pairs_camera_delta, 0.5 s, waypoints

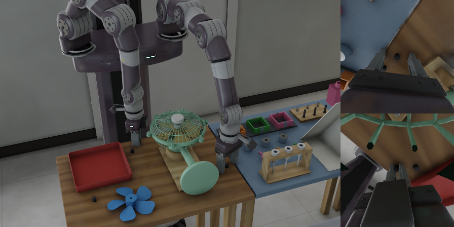R -131 109 1690, 3 83 56, -20 56 -81, 14. L 207 186 1565, 2 82 57, -72 41 -56, 62. Base. Camera 1792, -3 -83 -56

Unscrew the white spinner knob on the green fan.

R: position x=+1 y=+0 z=+0 rotation rx=+0.0 ry=+0.0 rz=+0.1 grip=+28 | L: position x=+0 y=+0 z=-1 rotation rx=-0.1 ry=+0.0 rz=+0.0 | base forward=+0 left=+0 turn_left=+0.0
